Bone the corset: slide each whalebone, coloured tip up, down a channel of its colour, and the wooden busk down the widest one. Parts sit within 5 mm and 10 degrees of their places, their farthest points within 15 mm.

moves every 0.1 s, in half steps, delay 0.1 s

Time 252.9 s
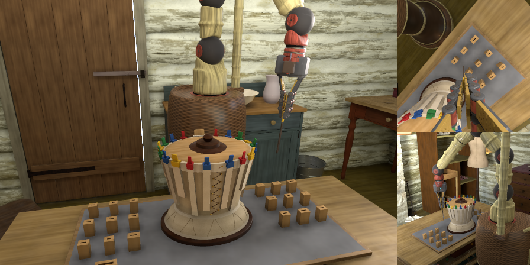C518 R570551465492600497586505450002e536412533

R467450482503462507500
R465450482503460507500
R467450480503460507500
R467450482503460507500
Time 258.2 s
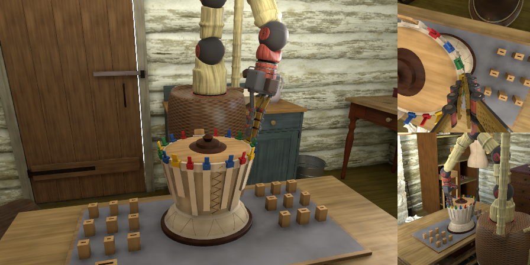C518 R541562447482598492585520548002e530417520

R495506503
R496506501
R496506501
hold
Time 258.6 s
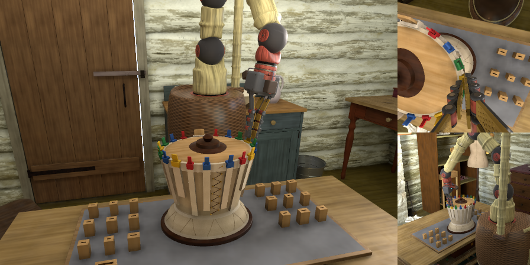C518 R541563447482598492585520548002e530418520

hold
R497504504500500500511
R497502504
hold
hold
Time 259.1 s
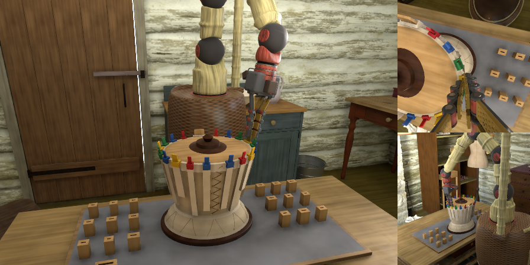C518 R541563447481598492585520548002e531418520

R497500504
R498494502500500500516
R502482502
R503470505498500498537
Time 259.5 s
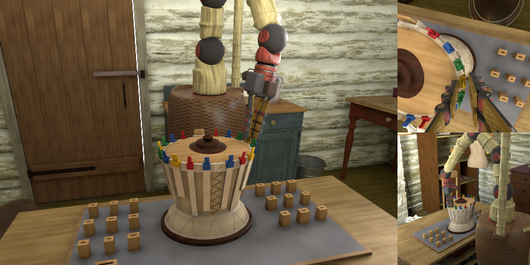C518 R541563447481598492585520548022e530417520

R505444507501500496500
R505420507503500492500
R506402503506500487500
R502396502509500483500
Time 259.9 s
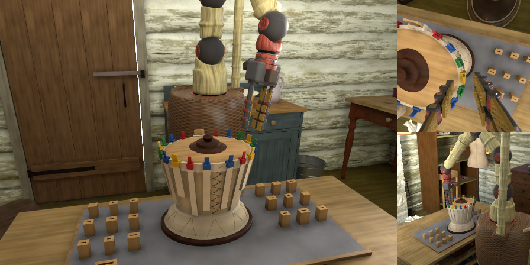C518 R542551448485599493586516549045e527411528

R500398500509500481500
R500408500509500483500
R500430498506502487500
R500454500506500491500
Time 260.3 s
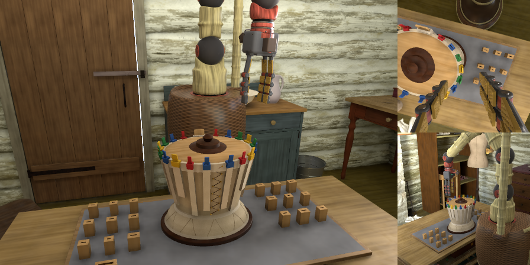C518 R542533449496600498587504549059e522407535

R500478502
hold
hold
hold
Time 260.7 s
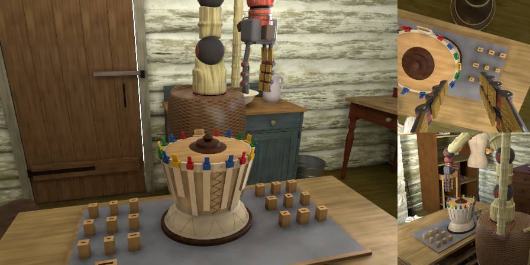C518 R543528448500600500587500549059e521406536

hold
hold
hold
hold
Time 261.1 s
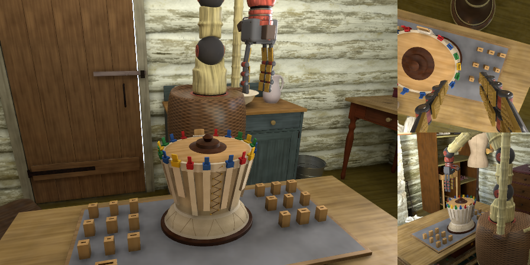C518 R543528448500600500587500549059e521406536

hold
hold
hold
hold
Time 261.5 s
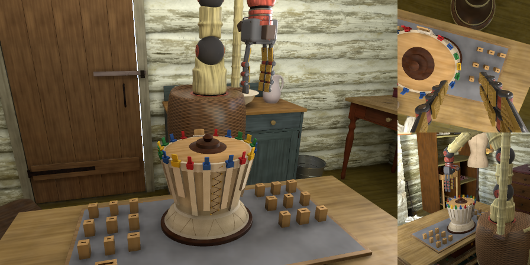C518 R543528448500600500587500549059e521406536

done
